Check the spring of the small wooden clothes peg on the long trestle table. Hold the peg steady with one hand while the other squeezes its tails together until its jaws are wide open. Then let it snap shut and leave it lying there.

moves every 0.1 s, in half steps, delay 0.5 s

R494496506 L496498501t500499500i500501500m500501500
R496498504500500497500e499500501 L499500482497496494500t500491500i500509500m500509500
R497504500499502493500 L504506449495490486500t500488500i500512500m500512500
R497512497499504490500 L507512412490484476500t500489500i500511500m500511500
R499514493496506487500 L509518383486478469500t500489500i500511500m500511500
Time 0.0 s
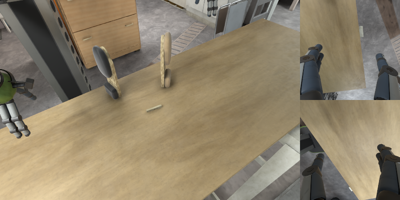C548 R397601329500600500525500403126t500425646i512574647m488574647e345521373 L557577453500600500475500597126t500575645i512426647m488426647e476529451

R499518490497508486500 L510520367482474467500t500489500i500511500m500511500
R502518490496508484500 L511524362478470466500t500489500i500511500m500511500
R503518489496508484500 L511522362475468469500t500489500i500511500m500511500
R504518490495508483500 L506524363472468471500t500489500i500511500m500511500
R503518492496508482500 L503524366471466473500t500489500i500511500m500511500
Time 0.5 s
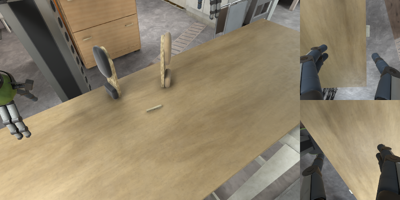C548 R398603328503600500523499403126t500425646i512574647m488574647e344523373 L558578443509600497470506595108t500563646i512438647m488438647e475530448

R502518490496508482500 L501524368469466477500t500489500i500511500m500511500
R502520490497508483500 L498524374468464481500t500489500i500512500m500512500
R500518489497508483500 L496522378465464484500t500488500i500512500m500512500
R502518490496508482500 L492522385465464487500t500488500i500512500m500512500
R503516492495508483500 L489522391463464491500t500488500i500512500m500512500
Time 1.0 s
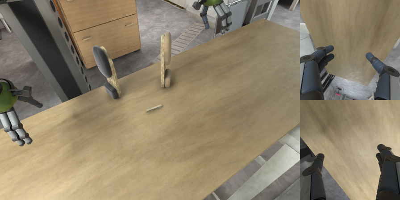C548 R400607325514599496517494402126t500425646i512574647m488574647e340530374 L562584414533593486454529584075t500547646i512454647m488454647e470533438

R503516492495508483500 L483520397465464495500t500492498i500507499m500507499
R503514492495508483500 L482520404463464499500t500496500i500504500m500504500
R502516493497506483500 L477520411463464502500t500493498i500505499m500505499
R502514493497506483500 L474518419465462504500t500486496i500511497m500511497
R502514493497508483500 L470516426466462508500t500497499i500503499m500503499
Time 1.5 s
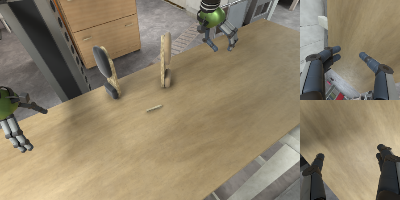C548 R401611322526596493510490401126t500425646i512574647m488574647e336537375 L562589387550583476440553560042t500530646i512471647m488471647e467532429

R500512494496508484500 L468516433467462509500t500504502i500498501m500498501
R500510494496508484500 L466516439469462514500t500508503
R499510496496506484500 L463516447470462515500
R500510494496506484500 L461512451471462517500
R500510497497506486500 L458512457471462517500
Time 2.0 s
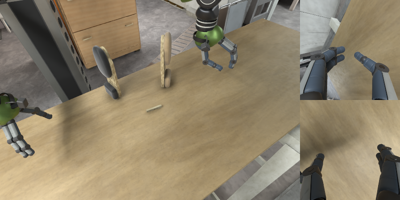C548 R403615319537592489504487401126t500425646i512574647m488574647e332542376 L559594366557577471428564526017t500516643i512482645m488482645e466529422

R500508497497506486500 L457510464473462518500
R500506497497506486500 L455512471474462522500
R500508497497506486500 L455510474477460522500
R499508499497506486500 L455508480478460524500
R500506497496506487500 L454508484480460522500
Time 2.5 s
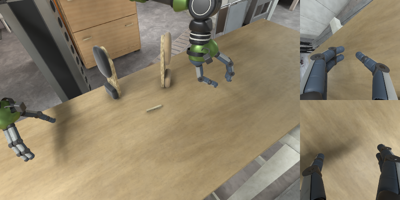C548 R404618318546587484497484401126t500425646i512574647m488574647e328547378 L553598353558576470419558491028t500523646i512478647m488478647e464528419

R499504499497506489500 L452508488481460524500
R499504499497506489500 L452506491481460524500
R499504499497504489500 L452506494484458524500
R499504499497504489500 L451506498485458525500
R497504500497504489500 L449506499487458527500
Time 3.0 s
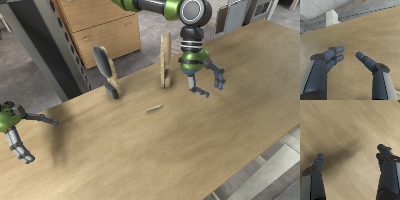C548 R405620316554582481491483402126t500425646i512574647m488574647e325550379 L544601347554580473419540458028t500523646i512478647m488478647e459536419

R497502500497506489500 L450506504488458525500
R499500501497506489500 L449506505490458527500
R499502501499504490500 L449506508493458527500
R499502501499504490500 L449504511494458525500
R497500500497504491500 L449504513494456525500
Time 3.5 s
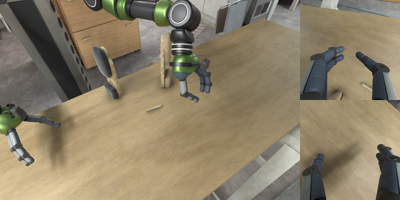C548 R405621315560577477486482403126t500425646i512574647m488574647e323553381 L535603345546586479431520431028t500523646i512478647m488478647e452546421

R497500500497504491500 L447504515497456525500
R497500500497504491500 L447504518498456527500
R499502501499504490500 L449502519498456527500
R497502503499504490500 L449504522501456527500
R497500503499504490500 L449504522501456527500
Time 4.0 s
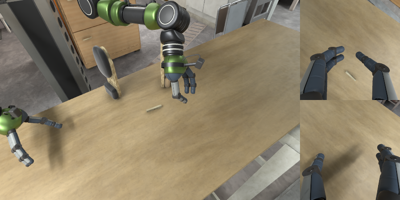C548 R406622315564572474481482403126t500425646i512574647m488574647e321556383 L524605346534593486453504412028t500523646i512478647m488478647e446554423

R496498501497504491500 L447502523502456525500
R496498501497504491500 L447502526504456527500
R497500503499504493500 L452502525505462523500
R499500501499502493500 L459502523505468520500
R499498501499502496500 L470500515504478513500
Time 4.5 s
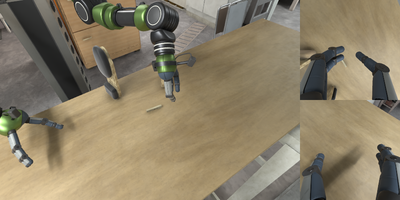C548 R406623315568567471477482404126t500425646i512574647m488574647e319558384 L513607350519598493484496401028t500523646i512478647m488478647e440560426

L483500508503488509500
L493498504
hold
hold
hold
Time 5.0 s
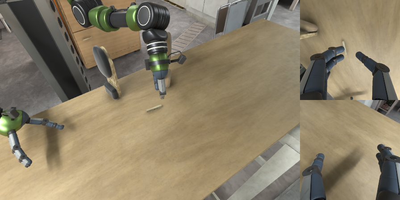C548 R406623314571563469474482405126t500425646i512574647m488574647e317560386 L503608355503600499513499401028t500523646i512478647m488478647e435564428

hold
R497498503
R496496504 L494496503
R494496506
L494496503
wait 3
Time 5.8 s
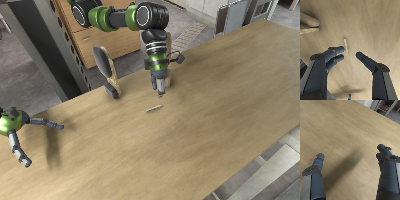C548 R406623314571563468474482405126t500425646i512574647m488574647e317561386 L502608355500600500516500401028t500523646i512478647m488478647e434565429

L489526505500496500500
L477558508500492500500
L463594511500490500500
L457608511500490500500
L457602511499490499500
L465584509499492499500
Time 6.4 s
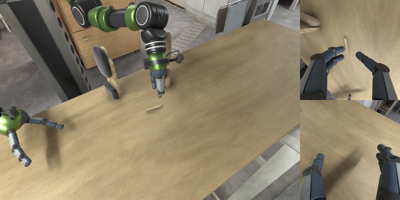C548 R406622315571563468474482405126t500425646i512574647m488574647e317561387 L502608355500600500516500401028t500523646i512478647m488478647e434565429

L477550505
L489524503
hold
hold
hold
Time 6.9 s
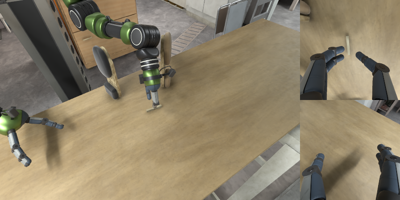C548 R406622315571563468474482405126t500425646i512574647m488574647e317561387 L496625357500600500522500403028t500523646i512478647m488478647e428570432

L497496503
L497498503
L499504501
L500508500
L500510500
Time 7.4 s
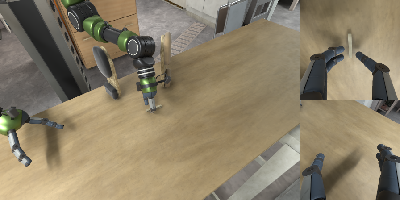C548 R406622315571563468474482405126t500425646i512574647m488574647e317561387 L493632357500600500524500403028t500523646i512478647m488478647e425571434

L500512500
L499512501
L499512501
L499512501
L497498503
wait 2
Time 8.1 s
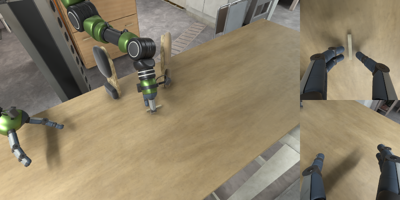C548 R406622315571563468474482405126t500425646i512574647m488574647e317561387 L493634357500600500524500403028t500523646i512478647m488478647e426571434

hold
hold
hold
Lt500497500i500503500m500503500
L499500501t500495500i500505500m500505500
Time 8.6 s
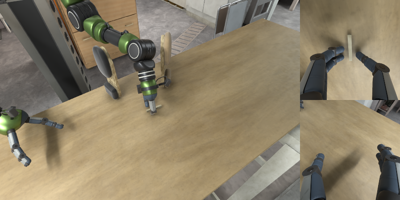C548 R405622315571563468474482405126t500425646i512574647m488574647e317561387 L493635357500600500524500403028t500523646i512478647m488478647e426571433

Lt500494500i500505500m500505500
Lt500494500i500505500m500505500
Lt500494500i500505500m500505500
Lt500494500i500505500m500505500
Lt500494500i500506500m500505500
Lt500494500i500506500m500506500
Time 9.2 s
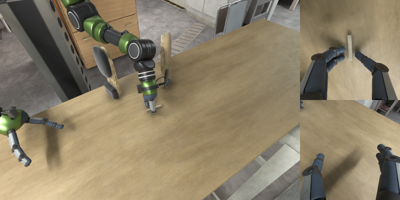C548 R406622315571563468474482405126t500425646i512574647m488574647e317561387 L493635357500600500524500403022t500520646i512481647m488481647e426571434

Lt500494500i500506500m500506500
Lt500499499i500501499m500501499
Lt500496498i500503498m500503498
hold
Lt500495498i500504499
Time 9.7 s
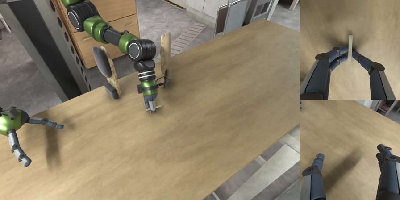C548 R406622315571563468474482405126t500425646i512574647m488574647e317561387 L494635357500600499524499403008t500512646i512488647m488487647e426571434

hold
hold
L497488500
L497474497501502501500
L497450491500504500500
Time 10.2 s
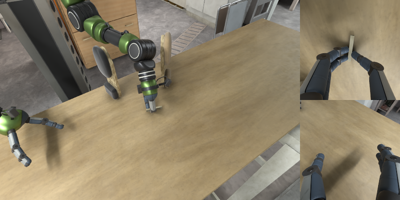C548 R406622315571563468474482405126t500425646i512574647m488574647e317561387 L494635357500600500524499403005t500512646i512489647m488489647e426571434

L496428487500508500500
L489400480500514500500
L479380476500520500500
L464370474500528500500
L448374475500534500500
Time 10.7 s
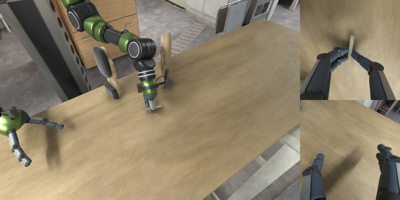C548 R406622315571563468474482405126t500425646i512574647m488574647e317561387 L494633357500600500524500403005t500511645i512489647m488489647e426571433

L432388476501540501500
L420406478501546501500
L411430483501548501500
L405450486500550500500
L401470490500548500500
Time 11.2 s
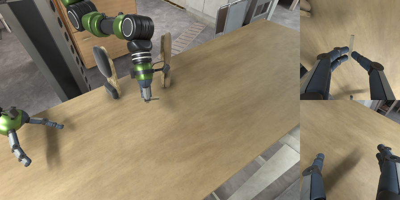C548 R406622315571563468474482405126t500425646i512574647m488574647e317561387 L490611352500600500511500401005t500511645i512489647m488489647e427569431

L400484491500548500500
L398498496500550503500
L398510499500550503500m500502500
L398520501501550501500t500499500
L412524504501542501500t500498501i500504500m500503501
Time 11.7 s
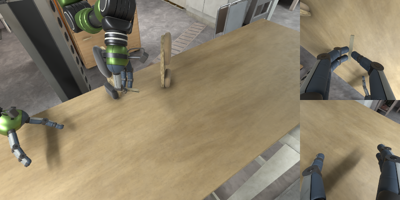C548 R406622315571563468474482405126t500425646i512574647m488574647e317561387 L473595348501600500477500403005t500511645i512489647m488489647e424569427

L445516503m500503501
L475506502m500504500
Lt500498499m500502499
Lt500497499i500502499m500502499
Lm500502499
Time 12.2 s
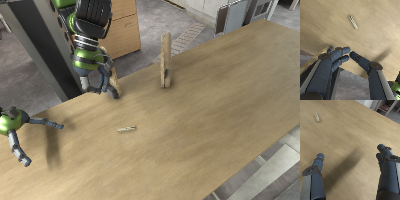C548 R406622315571563468474482405126t500425646i512574647m488574647e317561387 L452596347500600500445500417000t500507644i512493646m488492646e417572428

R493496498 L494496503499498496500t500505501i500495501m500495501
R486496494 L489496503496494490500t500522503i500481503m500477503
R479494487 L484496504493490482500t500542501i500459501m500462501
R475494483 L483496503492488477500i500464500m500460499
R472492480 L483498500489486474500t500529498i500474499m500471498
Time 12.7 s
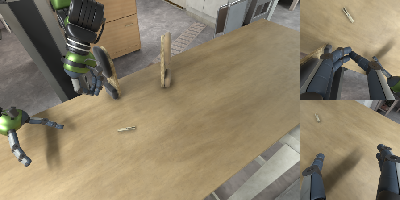C548 R406622315571563468474482405126t500425646i512574647m488574647e317561387 L447598347500600500438500421000t500505645i512495646m488495646e415573429

R469494480 L487502496489486474500t500514498i500484498
R469494477 L492508491489484474500
R469494477 L496514490489484477500
R469492477 L502518484488482476500
R469492477 L506524480488482476500
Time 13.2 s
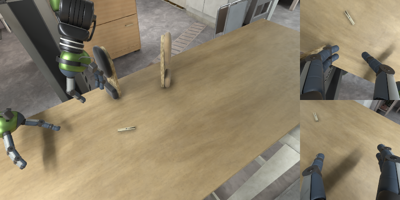C548 R403622312571563468474482405126t500425646i512574647m488574647e316561386 L445597347510599497443503418066t500543647i512461648m488459648e411575432

R468492478 L512528475488482476500
R466492477 L517534472489482477500
R466492477 L525540465489480477500
R468492475 L530546462489480480500
R468492475 L536552457489480480500
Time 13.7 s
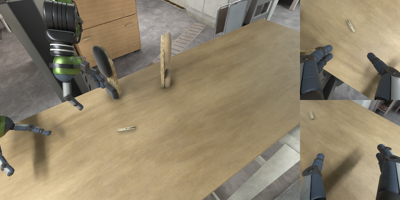C548 R397621307571563468474482405126t500425646i512574647m488574647e314560383 L445600344528596491454505411086t500552645i512449647m488449647e405578437

R469494477 L540554455490480481500
R469494480 L543556453490480481500
R472492480 L543556453490482484500
R473492481 L545556451492484486500
R475494483 L545556454493484487500
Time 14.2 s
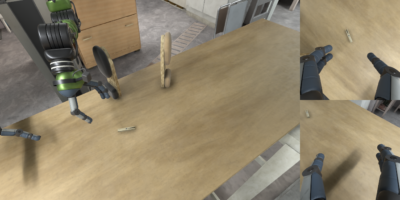C548 R390620302571563468474482405126t500425646i512574647m488574647e311558379 L450608337544589490468505405086t500552645i512449647m488449647e402579439

R478494486 L542550460495486489500
R482496490 L534540467494488491500
R489494494 L523526478
R493496498 L511512489497496497500
L504502499
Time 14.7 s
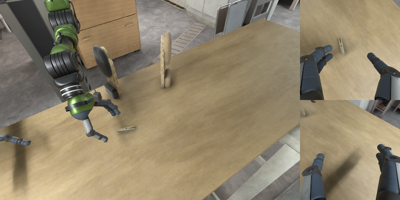C548 R384619297571563468474482405126t500425646i512574647m488574647e310555375 L460620327555583492482502402086t500552645i512449647m488449647e403576432

hold
hold
hold
hold
hold
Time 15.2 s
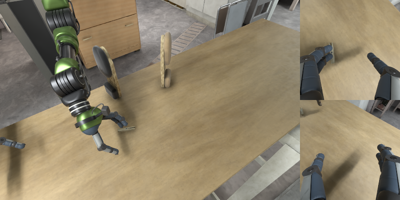C548 R382618294571563468474482405126t500425646i512574647m488574647e309553373 L466627321560580493489500401086t500552645i512449647m488449647e406572424

L500500503
hold
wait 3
L501502501
L504506501
L508508503
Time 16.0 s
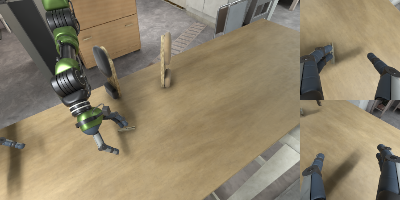C548 R382618294571563468474482405126t500425646i512574647m488574647e309553373 L466628321560580493489500401086t500552645i512449647m488449647e406572424

L507508502
L504510501
L501512501
L499510501
L499510501
L499508501
L499508501
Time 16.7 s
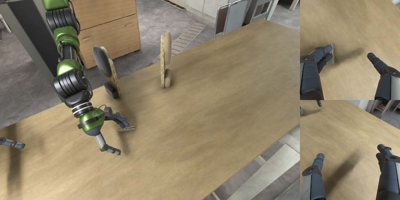C548 R382618294571563468474482405126t500425646i512574647m488574647e309553373 L468629321560580493489500401086t500552645i512449647m488449647e407572423

L499498501
Lm500501500
hold
L500498503
hold
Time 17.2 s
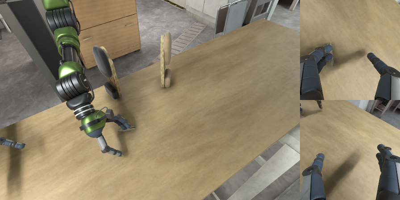C548 R382618294571563468474482405126t500425646i512574647m488574647e309553373 L468632321560580493489500401086t500552645i512449647m488448647e407571423

Lm500501500
Lm500501500
hold
L497498503m500501500
L497500503
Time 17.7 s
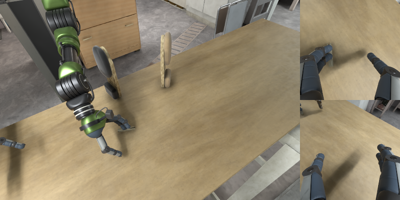C548 R382618294571563468474482405126t500425646i512574647m488574647e309553373 L468632321560580494489500401087t500552645i512449647m488448646e407571422

L490500501
L482500501
L473500498
L470500498m500501501
L475500500
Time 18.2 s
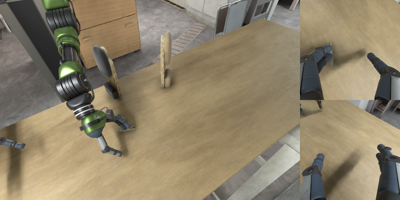C548 R382618294571563468474482405126t500425646i512574647m488574647e309553373 L468632321560580494489500401086t500552645i512449647m488449646e407571423

hold
L493500501
hold
hold
L499490504
